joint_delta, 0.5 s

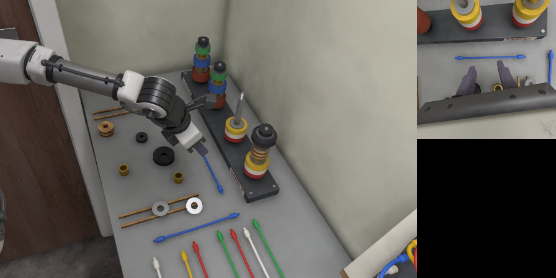R joints -63 94 95 127 -69 -64 130, 725 -36 896, 45 -16 -88, -34 -94 0, 43. Torso joints 631. Base. Camera 250 -369 1555, 57 36 -74, 61 -79 8

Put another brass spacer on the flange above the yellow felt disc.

R448500528591519487472500 T499 B500500500
